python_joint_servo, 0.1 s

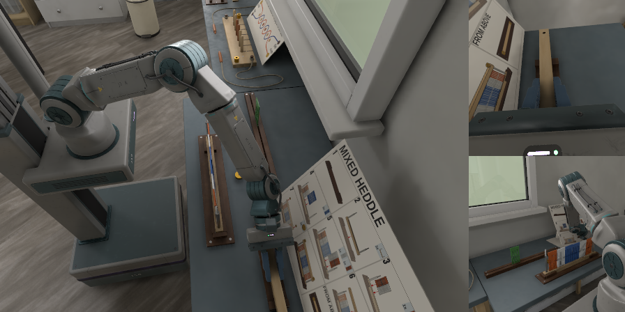R joints 18 61 -23 87 -74 30 -48, 536 -495 33, -3 -81 -58, -100 3 0, 21. Torso joints 430. Camera 409 -678 790, 10 60 -79, 98 -18 -1
arm.servo_j([0.316, 1.063, -0.396, 1.511, -1.298, 0.526, -0.838])
arm.gripper.move(0.021)
torso.move(0.430)

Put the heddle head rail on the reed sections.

arm.servo_j([0.319, 1.044, -0.389, 1.520, -1.298, 0.532, -0.850])
arm.gripper.move(0.000)
